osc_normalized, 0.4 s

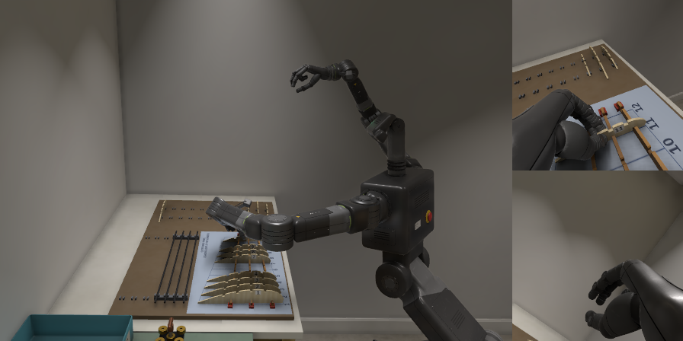R 477 46 598, 46 54 -71, 46 54 71, 14, tips 15 32 125, 23 62 125, 7 61 125, -10 40 66, -22 40 59. L 492 320 44, -24 -35 -90, -67 73 -10, 0, tips 15 -42 124, 20 -55 125, 6 -54 125, -10 -43 56, -22 -42 51. Base. Camera -537 1525 820, 60 -74 -31, -77 -64 4

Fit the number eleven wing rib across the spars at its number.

[0.000, 0.000, 0.000, 0.000, 0.000, 0.000, 0.70, 0.000, 0.000, 0.000, 0.000, 0.000, 0.000, 0.000, 0.000, 0.000, 0.000, 0.000, 0.000, 0.000, 0.000, 0.000, -0.004, -0.005, -0.031, 0.021, -0.033, -0.002, 1.00, 0.000, 0.000, 0.000, -0.004, 0.015, -0.008, 0.000, 0.000, 0.000, 0.000, 0.000, 0.000, 0.000, 0.000, 0.000, 0.000, 0.000, 0.000]
